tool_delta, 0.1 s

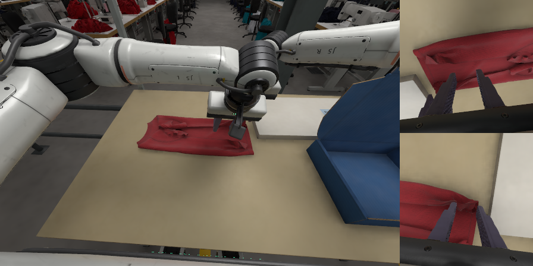R 171 376 412, -1 99 14, 100 1 -6, 42. L 78 339 320, -4 92 38, -100 -6 5, 42. Base. Head 3 49. Camera 1260, 0 75 66, 100 0 0

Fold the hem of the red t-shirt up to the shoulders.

R499500506500500500500 L510468505499503500500 B500500500 E501500
